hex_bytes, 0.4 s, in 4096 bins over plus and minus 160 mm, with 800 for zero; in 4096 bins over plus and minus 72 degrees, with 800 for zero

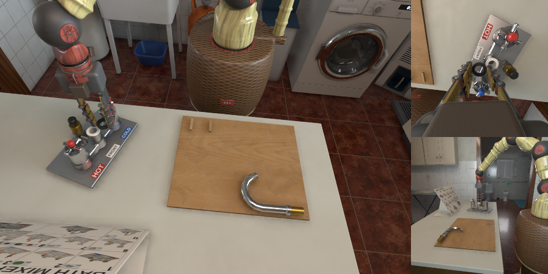R -262 547 461, 2 100 1, -100 2 -9, 35. Camera 686, 4 80 60, 100 -5 0

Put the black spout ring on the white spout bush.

81A9A38377FF7FC7E1C67
